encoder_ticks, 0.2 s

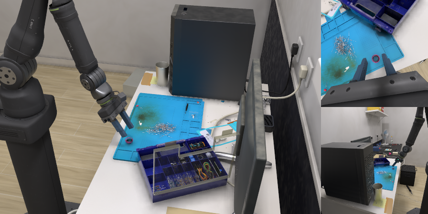R joints -3 32 131 27 -17 -14, 421 -8 814, 54 -11 -84, -20 -98 0, 44. Camera 734 -980 1618, -16 81 -57, 98 20 1
2011,2410,3544,2359,1850,1889,44

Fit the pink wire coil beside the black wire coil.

2010,2457,3530,2317,1821,1933,44
